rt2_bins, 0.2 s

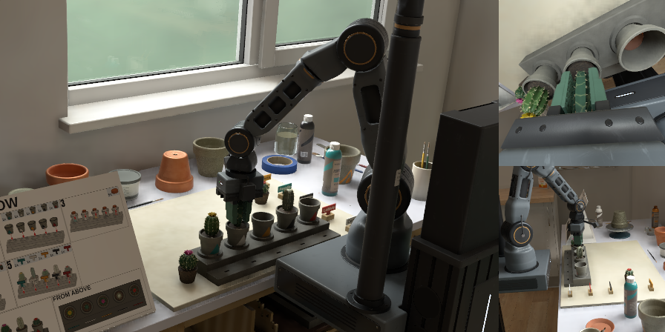R 331 179 122, 0 0 -100, -24 -97 0, 21. Base. Camera -858 1238 846, 69 -63 -35, -65 -75 7

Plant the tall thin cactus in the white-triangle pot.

0 128 128 128 129 127 128 156 128 128 128
